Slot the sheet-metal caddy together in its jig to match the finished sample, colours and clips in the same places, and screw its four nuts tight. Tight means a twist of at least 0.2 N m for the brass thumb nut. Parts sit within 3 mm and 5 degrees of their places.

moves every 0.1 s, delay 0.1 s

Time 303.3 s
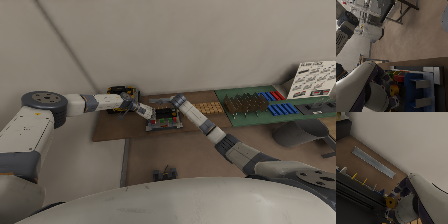C554 R508661378499600502495498600010t514528624i515564626m507544567r490540559l479540554e565621291 L472661361535584542421503561010t516471624i515435625m507456567r491460559l479460554e403570304 E493553

R500499499500454500500t500497500i500505500 L504499497500453500500i500499500
R501500500500452500500t500496500i500505500r500500501 L505499499500452499500r500500501
R501500501500452500500 L505500501500452500500t501501500
R501500502500453500500i500501500m500500501r500500501l501500501 L505500502500453500500i500500499e511503506
R501499502499453501500m500500502r500500502l500500502 L505500501501453500500m500500501r500500501l500500501e517513507
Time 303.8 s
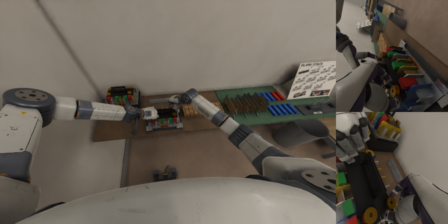C553 R508661378499600502424498565017t515524625i515570626m507544569r491540561l479540555e578611299 L472661361493584554401503483014t516474624i515433625m507456568r491460561l479460555e397565302 E493553

R500499501499453501500t500507500i500493500m499500506r499501505l500500504 L503501500500454501500t499496500i500504500m499500506r499500505l500501504
R499499501500452501500t500506500m499500505 L504500502500453501500i500502501
R499499501500463501500t500506500i500493500 L503500501500463501500i500498501
R500499501500498501500t500502499i500495499 L501500499501497500500t501497499i500502499m500500501e503502501
R500500500500531500500t500508498i501491498m500500499r500500499l500500499 L499500498501530500500t502493498i501508497m500500497r500499498l501499498e478484494
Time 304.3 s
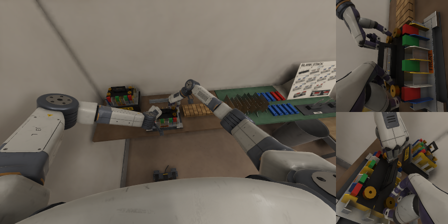C554 R508661379498600500400498499012t515528625i515566626m506543574r490541566l478540559e569601311 L473661361459584536437502423013t514473624i515433626m506457574r490460566l478461559e409574306 E493553

R501500498500545500500t501513496i502488496m500500497r500500497l500500497 L496499497501545500500t501488497i501512496r500500497
R499499498500546500500t502514496i502485495l501500497e517524472 L496500497500547500500i501510497m500500497l501499497
R499499499500547500500t504513496m500500497r500500497 L496500498500548500500m500500497r500500497
R499499499501547501500t505512497m500500497r500500497l501501498 L496499499500548500500i502510497m500500497r500500497l500500498
R499498499501548501500i502486496m500500497l501501498e486524478 L495499500500549500500m500500497l500500498
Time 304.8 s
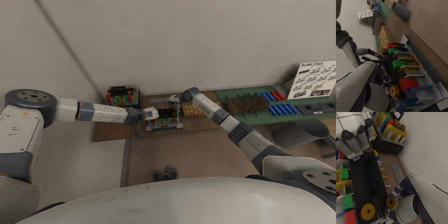C554 R508661379499600501429499570009t513530624i515565626m506544571r490540563l479540556e578610300 L472661360496584555401502490011t515472624i515436625m506456570r490460562l479460556e397566302 E493553

R498498499501548500500m500500497r500500497l500500498 L495500500499548500500m500500497r500500497l500500498
R498498499501549500500m500500497l500500498 L494500501499549500500
R498498499501543500500t503510498i502490497e467512493 L495499501499543500500t501492498i501508498m500500498l500500499
R498498499501510500500t501503499i501497499m500500501r500500501l501500500 L498500500499510500500t500497499i500503499m500500501r500500501
R498498500501474499500t500499500i500501500m500500502l501500501 L502500498500474500500t500502500i500499500l500500501
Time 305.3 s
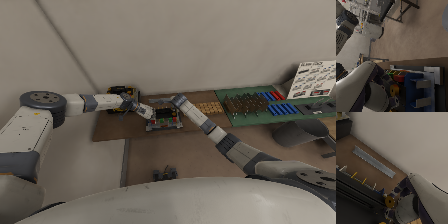C554 R508661378499600502498498600010t513529624i515565626m506544567r490540559l478540553e566621291 L472661361536584541422502563011t515471624i516435625m506456566r490460559l478460554e402570304 E493553

R498498499500456499500t500497500i499503500 L504499497500455500500i500499500
R499499499500453500500t500496500i500504500l500500501 L505499498500452500500t501502500i500499500
R501500501500453501500t500497500 L505499500500452500500
R502501502500453501500m500500501r500500501l500500501 L505500501501453500500
R502500502499454501500t501500500m500500502r500500502l500500502 L505500501501453500500
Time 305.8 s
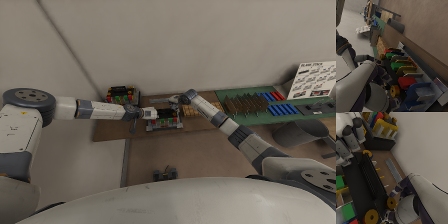C553 R508661378499600502428498570017t513525624i515570626m506544569r490540561l478540555e578612298 L472661361497584554401503490014t515474624i516433625m506456568r490460560l478460555e397565303 E493553

R501500501499455500500t502504500i500495500m500500506r500500505l500499505 L504500500500454500500t500501501i499501501m500500507r500500506l501501505
R499499501500453500500t501505500i500494500m500500505 L503500501500452500500i499502501
R499499501500454501500t501505500i500493500 L503500502500455501500i500503500e534522510
R499499500500483501500t500504500i500498499 L501501500500483501500i500506500
R500500500500519500500t500503499i501494498l501500500 L500500498501519500500i501506500
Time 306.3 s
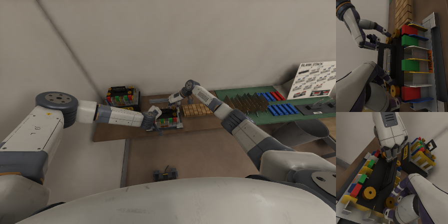C554 R508661379498600500400498498012t516528625i515566626m506544574r490540566l478539560e570601311 L473661361460584536436502423015t515475625i515435626m506457574r490460566l479461560e409573307 E493553

R501500498500541500500t499509497i501491497m500500497r500500498l501500498 L496499497501540500500t500494499i500504499r500500499e470480491
R499499498500546500500t501512496i502486496r500500497e525519475 L495499496500546500500t500489497i501507497m500500497r500500497l500500498e473479491
R499499499500546500500m500500497l501500497 L496500496500547500500t501485496i502512495l501500497e478486491
R500499500501545501500m500500497r500500497 L496500497500546500500t501489497i503514495m500500497r500500497
R499499499501546500500m500500497r500500497l501500497e493522479 L496500498499547500500t501489498i502514496m500500497r500500497l501499497
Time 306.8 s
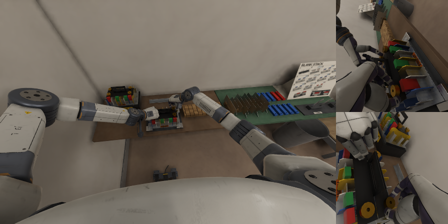C554 R508661379499600500423499564009t514529624i515564625m507544571r490540563l479539557e579608302 L472661361492583555402502482010t515471624i515436625m506456572r490460564l479461557e399566303 E493553

R499498499501547500500t503512497m500500497r500500497 L495500498499548500500t501489497m500500497r500500497
R499498499501549500500m500500497r500500497l500500498 L493500499499548500500t501488497m500500497r500500497l500500498
R499499499501549500500m500500497r500501497l500500498 L493500500499548500500m500500497r500500497l500500498
Rt502506499i501494499m500500499r500500499l500500499 L496499500499527500500t501495499i501507498m500500499r500500499l500500499
R499498500501491499500t499500500i500501500m500500502r500500502l500500501 L499500498500491500500t500501500i500501499m500500502r500500501l500500501
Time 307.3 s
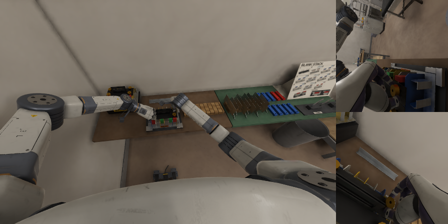C554 R508661378499600502495498600009t514529624i516564625m507544566r490540559l479539554e568619293 L472661361535584542421502561010t514471624i515436626m506456567r490460559l479460554e400571303 E493553

R499498499500463499500t500498500i500502500m500500502r500500502 L502499497500463500500t500503500i500499499m500500502
R500499499500453499500t500497500i500503500 L504499497500452500500t501505500i500497500
R500500500500452500500i500502500 L505499498500451500500r500500501
R501501501500454500500t500499500 L505499500500453499500t501501500e506490506
R502500502500455500500m500500501r500500501l501500501 L505499501500454499500i500498500m500500502r500500502l500500502
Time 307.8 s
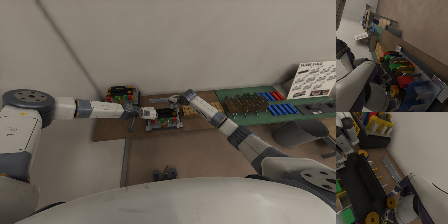C553 R508661378499600502435498576015t514526624i516568626m507544568r491540561l479539555e578613298 L472661361502584554400502500017t515476624i515432625m507456569r490460561l479460555e397566302 E493553

R501500502500456501500t501499500i500501500m500499503r500500502l500500502 L503501501500455500500r500499503
R500499501499455501500t501505500i499495500m499499506r500500505l500500505 L503500501500455501500t500499500i500505500m500500505r500500504l500501504
R499500500499454500500t501504500i500495500 L503500501500453501500t500501500i500505500r500500503e533518512
R499499500500461501500i500494500 L503500500500460501500t500501500i500505500
R500500500500494501500i501495499m500501501 L501500499500493501500i500505500
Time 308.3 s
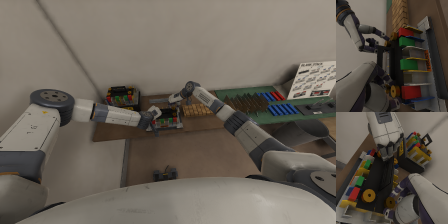C553 R508661379498600500400498506011t515528624i515566626m506543574r491540565l479539560e573602309 L473661361463584539431503428015t515475624i515435626m507456574r490460565l478461559e407570307 E493553

R500500500500528500500t500507498i501492497m500501498r499500499l500500498e525508486 L498500497500527501500t500498500i500503499m499500500e481486495
R500500499500544499500t501512497i502489496m500500497r500500497e532516476 L494499496501544500500t501492499i501507498m500500498r500499499l501499499
R499499498500546500500t501512497i501487496m500500497l501500497e518526471 L495499495500546500500t501487497i502511496m500500497r500500497l501500497
R499499499501547501500m500500497r500500497l501501497e504531469 L495500497500547500500i502512496m500500497l501500497
R500499500501548501500t503512497m500500497r500500497 L495500498499547500500t500489498i502514496m500500497r500500497l501500497
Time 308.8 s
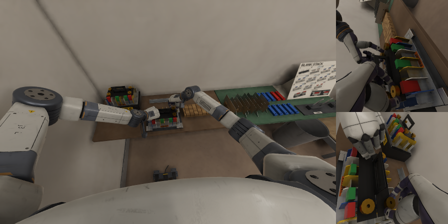C554 R508661379499600500417499555010t513529624i515565625m506544571r490540563l479539557e578606303 L473661361486584553404502472011t516473624i515437625m506456572r490460564l479461558e401566304 E493553

R500499500501548500500m500500497l500500498 L494500499499547500500i502513496m500500497r500500497l501500497
R499499500501547500500m500500497r500500497l500500498 L494500500499546500500m500500497
R499498500501539500500 L494500500500530499500m500500497r500500497l500500498
R500498500501527500500m500500497r500501497l500501498
R500498500501514499500 Li502513496m500500497r499499497l500499498
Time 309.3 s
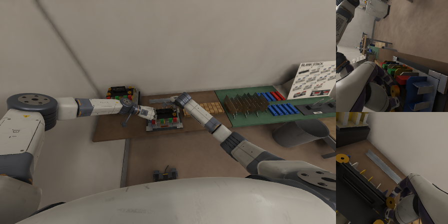C554 R508661378499600502478498597010t514529624i515565625m506544567r490540559l479540554e571619292 L472661360523584550408503539011t515472624i515437625m506456568r491460560l479461554e397569301 E493553

R499498500501506499500m500500497l500501498
Rm500501498r499501499l500501498 Lt501491498m500500497
Lm500500497r500499499l500499499
hold
Rm500501499r500501499
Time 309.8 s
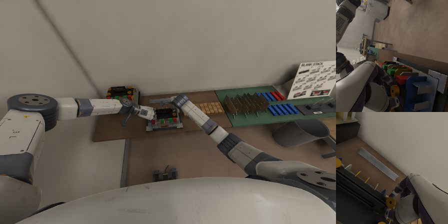C554 R508661379500600502486498599010t515529624i515565625m506545563r490542557l478542551e567620292 L472661361524584549408503539011t515472624i515437625m507456564r490459557l479459552e397569301 E493553

R499498500 Lm500499499r500499499l500499499
R499497500
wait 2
R499497500500492500500t501507498i501493498 L498500500500500501500t500495499i501508498r500499500
R499497500500482500500t500501500i500499500 L499500499500498501500t500499500i500501500r500500501
R499498500500469500500t500498500i500502500 L501500499500482500500t500502500i500498500r500501500
R499499500500459500500t500497500i500504500 L503500499500464499500t500504500i500496500
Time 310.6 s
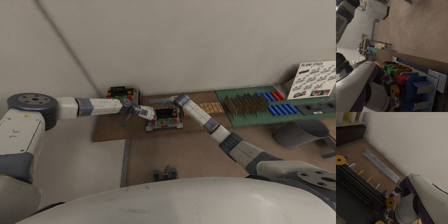C554 R508661379500600502474498597012t515528624i515565625m506546563r490542556l478542551e570619293 L472661360523584550408502539012t515472624i515436626m507455562r490458556l478458551e397569301 E493553

R501501499499454500500i500504500 L504500499500455500500t500504500
R502501500499454500500 L505500501500453500500t500502500
R503502501499454501500 L506500502500454500500r500499500
R502501501499454501500t500504500i500496500m500498509r500498507l501498506 L505500502500454500500t500496500i500505500m500502511r500501509l501503508e521517508
R501501500499454500500t500506500i500495500m500498512r500498510l501497509 L504500502500453501500t500495500i500507500m500502512r500501510l501503509
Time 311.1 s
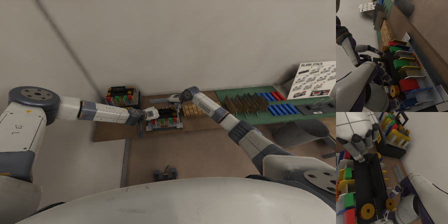C553 R507660379499600501413498550017t515525624i515569625m506546563r490542556l478542551e578608303 L472661361484584552406503465018t515476624i515432626m507455562r490459556l478458551e401565305 E493553

R499500500500454500500i500495500 L503500501500454501500t500495500
R499500500500482501500t500501500i500498500 L502500500500483501500t501499500
R500500499500520500500t499506498i501494498m500501500r500501500l500501500 L500500498500520500500t501495499i501508498m499499500r499500500l500499500e485490496
R501501498499542500500t500512497i502490497m500500497r500500497l500500497 L497500496501542500500t503489497i502512496m500500497r500500497l500500498
R499500497500546501500t501514496i502488496l501500497e521524471 L496499495501547500500t502486496i502514495l501500497
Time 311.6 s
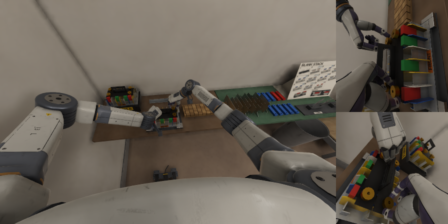C554 R508660379498600500401498513012t516527625i515565625m506544574r490540566l479539560e572603308 L472661361464584541427502432012t514474625i515437626m507457574r490460566l479461560e407572305 E493553

R499500498500546501500t503512497m500500497r500500497l501500497e507526471 L496499496500547500500m500500497r500500497l501500497
R499500498500547500500t504512497i501488497m500500497r500500497l501501497 L496499497499547499500t501489497m500500497r500500497
R498499499501547500500m500500497 L496499498499547499500m500500497r500500497l500500497
R498499499501547500500t505512497m500500497r500500497l500500498 L495500498499548500500m500500497r500500497
R498499499501548500500t505513497m500500497l500500498 L494500499499549500500m500500497r500500497l500500498
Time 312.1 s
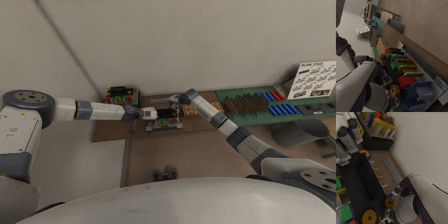C554 R508661379499600501443498582010t513529624i515564625m506544569r490540561l479540555e576615295 L472661361507584555400502508010t515471624i515437626m507456569r490460561l479461555e396567301 E493553

R498500499500549499500t505512497i502489497e462517490 L494499500499549500500t501490497i502513496l500500498
R498499499500525499500t502506499i501495499m500500499 L496499499500524500500t500495499i501507498m500500499r500500499l500500499
R498499499501488499500t499500500i500501500m500500502r500500501l500500501 L499499498500487500500t501500500i500499500m500500502r500500501l500500501
R499499499501461499500t500498500i500503500 L502499497500461500500t500502500i500498500m500500502
R500500499500452499500t500496500i500504500 L504499497500452500500t501504500i500496500
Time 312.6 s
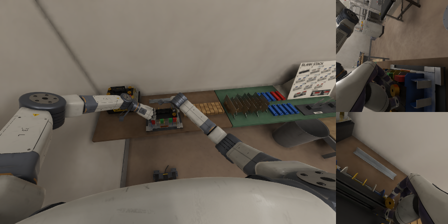C554 R508660378499600502487498599011t514527625i515564625m507544567r490540559l479540553e567620291 L472661360531584545416502554011t514472624i515435626m507456567r490460559l479461553e400570303 E493553

R501501500499452500500 L505499499500451499500t501504500r500500501
R502501502499453500500t500498500i500502500r500500501l501500501 L505499501500452499500
R502501502500454501500m500500502r500500502l500500502 L505500502500453500500t500500501i500498500m500500502r500500502l500500502
R501500501500454501500t501500500l500500503 L505500501500454500500t500499500l500500504
R501500501500453500500t501507500i500495500m500500505r500500505l500499505 L504500501500453500500t500495500i500507500m499500506r500500505l500500505
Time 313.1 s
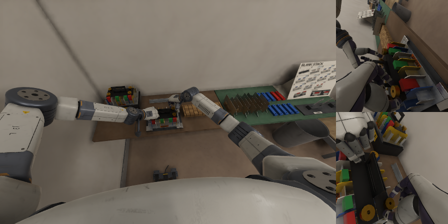C554 R507660379499600501417498556017t514524625i515569626m507544569r490540561l479540555e578609301 L472661361487584553404503472018t515476624i515431626m507456569r491460561l479461555e399565304 E493553

R500499501499452500500 L503500502500452501500t500498500i500507500
R499499500499469501500i500494500 L502500501500468501500t500499500i500507500
R500500500500505501500t500501499i500498499 L501500499501504501500t500499500i500504499e499497500
R501501499500534500500t500507498i501495498r500500499l500500499 L498500498501534501500t501494499i501508498m500500499l500500499
R500500498500545500500t500512497i501490497m500500497r500500497l501500497 L496499496500545500500t501488497i502511496m500500497r500500498l501500497
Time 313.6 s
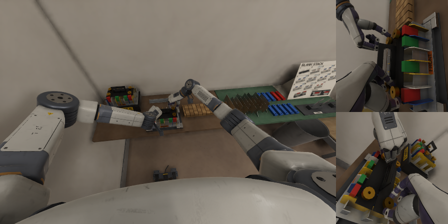C554 R507661379498600500400498507011t515528625i515565626m507544574r490540566l479539560e571602309 L473661361463584539431503428013t515475625i515437626m506457574r491460566l478461560e408572306 E493553

R499499498500546500500t502513496i502486496e518520475 L495499497500547499500t501484496i502513496r500500497
R499500499500546500500m500500497r500500497l501501497 L495500498500547499500t500486497m500500497l501499497
R499500500500547500500m500500497r500500497l501500497 L495499499500547500500m500500497r500500497l501500498
R499499499501547500500t503512497m500500497 L495500500500547500500t500488497m500500497r500500497l500500498
R499499499501548500500m500500497r500500497l500500498 L494500501500548500500m500500497l500500498
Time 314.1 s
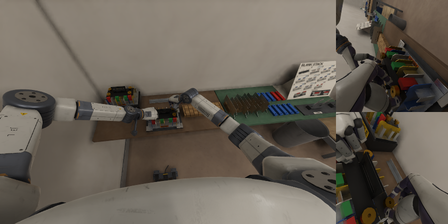C554 R508661379499600501437499578009t514530624i516565625m507544570r491540562l479539556e578612298 L472661360503584555400502502011t516472624i515438626m506456571r491460562l479460556e396566302 E493553

R498499500501549500500 L494500502499549500500m500500497r499500497l500500498
R498499500501538500500t502508498i501491498l500500499 L495500502499537500500t500492498i502509497m500500499r500500499
R499499500500503499500t501502500i500498500m500500501r500500501l501500500 L499500501500502500500t500499500i500503500m500500501r500500501l500500501
R499499500500469499500t501499500i500502500l501500501 L502500499500470500500t500502500i500499500m500500502
R499499500500454499500t500497500i500504500 L504499498500454500500t500505500i499497500
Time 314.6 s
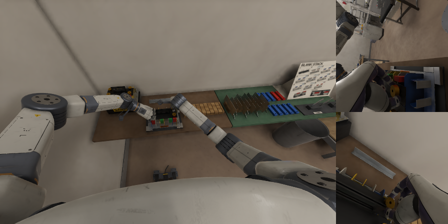C554 R508661378499600502492498600010t513529624i516565625m507544567r491540559l479539554e567620292 L472661360533584543418503558011t516472624i515436626m506456568r491460560l479460554e401571303 E493553

R500500500500452500500 L505499499500452500500t500506500i500494499m500500501r500500501
R502501501500453500500 L505499501500453500500m500500502r500500502l500500502
R502501502500453500500t500499500m500500502r500500502l500500501 L505500501500453500500t499500500i500497499m500500502r500499504l500501504
R501500502500453500500t501499500m500500503l500500502 L505501501500454500500t500498500m500500502
R500499501499453501500t502505500i500495500m499500505r499500505l499500505 L505500502501454500500t500494500i500505500m500500504r499500503l500500503e521521507
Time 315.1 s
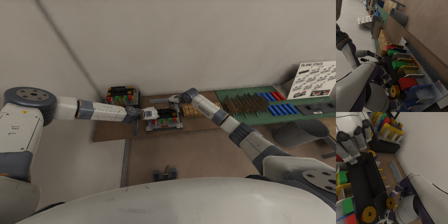C554 R508661378499600501421499562015t513526624i516569625m507544569r491540561l480539555e579609301 L472661361491584553402503479020t515478624i515430625m506456571r491460563l479461557e399565303 E493553

R499499500499452501500 L504500502501453500500t500494500i500504500m500500503
R499499501500458501500i500495500 L503501501500458501500t500495500i500504500
R499499501500490501500t500502499i500496499m500500501 L502500500500490501500t500501500i500505500
R500500500500526500500t499508498i500493498m500500499r500501499l501500498 L501500499500526501500e482487495
R501500498500544499500t500514496i501489496m500500497r500500497 L497499498501544500500i500502500
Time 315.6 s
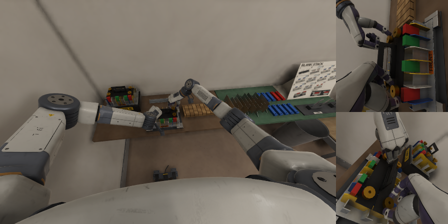C554 R508660379497600500400497502012t516527625i516565626m506544574r490540566l478539560e570601310 L473661360460584537435502424013t514473625i515434625m506456574r490460566l478461560e409574306 E493553

R500499497500546500500l501500497e522520474 L497499497500547500500t501492499i501503499
R499499498500546501500i502488496m500500497r500500497l501500497 L496500497500547500500t501488497i501508497m500500497r500499498l501500497
R498499499500547501500t504511497m500500497r500500497 L495500499500547499500t501485496i502512496r500500497
R498499499501547500500t505511497m500500497r500500497l501500498 L495500500499547499500m500500497
R498498499501548500500i502488497m500500497r500500497l500500498 L495500501499549500500m500500497r500500497l501500497
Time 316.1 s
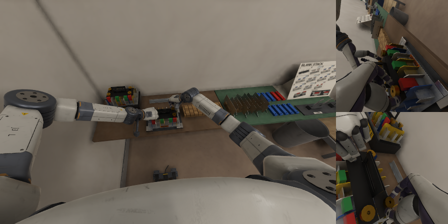C554 R508661379499600501432499573009t512530624i515565625m506544570r490540562l479539556e579610299 L472661360499583555400502494010t516471624i515436625m506456572r490460564l479461558e396566301 E493553

R498498500501549500500 L495500501500550500500t500488497m500500497r500500497
R498499500501546500500t504509498i502490498m500500498r500500498l500500498 L495500502500547500500t500490498i501510497l500500498
R497498500501518500500t501504499i500496499m500500499r500501500l501500500 L498500501499518500500t500496499i501504499m500500501r500500501l500500501
R498499500501481499500t499500500i500501500m500500501r500500501l501500501 L501500499499481500500t500501500i500499500m500500502
R498499500500458499500t500498500i499503500 L504500498500458500500t500503500i500498500
